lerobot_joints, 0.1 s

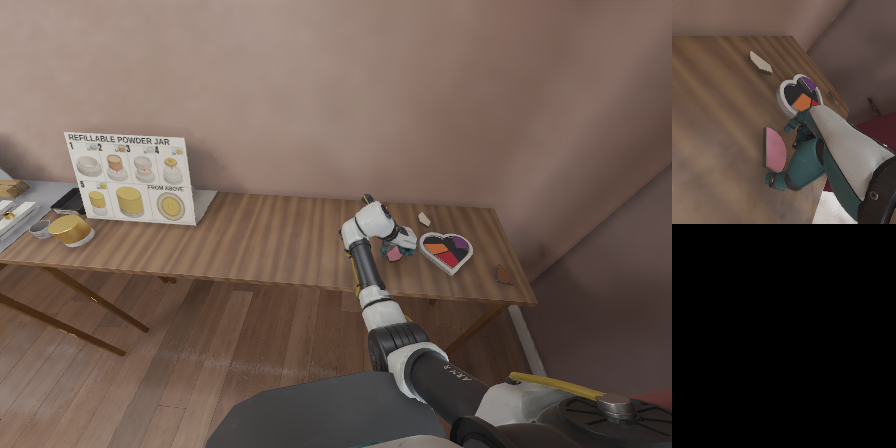R joints 27 -6 68 -42 -91 85, 514 -289 30, 0 0 -100, 9 -100 0, 47, tips 14 4 124, 15 90 125, 6 44 74, -10 40 66, -22 39 59. Torso joints 391. Base. Camera 77 -16 691, 66 -11 -75, -17 -99 0
{"j1.pos": 26.8, "j2.pos": -5.6, "j3.pos": 67.8, "j4.pos": -42.1, "j5.pos": -91.1, "j6.pos": 85.3, "grip.pos": 49, "thumb_x.pos": 14.4, "thumb_y.pos": 4.4, "thumb_z.pos": 124.1, "index_x.pos": 14.8, "index_y.pos": 89.9, "index_z.pos": 125.4, "middle_x.pos": 6.4, "middle_y.pos": 43.8, "middle_z.pos": 74.0, "ring_x.pos": -10.1, "ring_y.pos": 39.9, "ring_z.pos": 65.9, "little_x.pos": -21.7, "little_y.pos": 39.2, "little_z.pos": 59.3, "t1.pos": 390.5, "forward.pos": 0.0, "left.pos": 0.0, "turn_left.pos": 0.0}

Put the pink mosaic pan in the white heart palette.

{"j1.pos": 26.5, "j2.pos": -5.5, "j3.pos": 65.9, "j4.pos": -42.0, "j5.pos": -89.4, "j6.pos": 86.7, "grip.pos": 49, "thumb_x.pos": 14.5, "thumb_y.pos": 4.2, "thumb_z.pos": 124.1, "index_x.pos": 14.8, "index_y.pos": 90.0, "index_z.pos": 125.4, "middle_x.pos": 6.5, "middle_y.pos": 43.8, "middle_z.pos": 73.7, "ring_x.pos": -10.2, "ring_y.pos": 39.8, "ring_z.pos": 65.9, "little_x.pos": -21.0, "little_y.pos": 39.6, "little_z.pos": 59.3, "t1.pos": 390.5, "forward.pos": 0.0, "left.pos": 0.0, "turn_left.pos": 0.0}
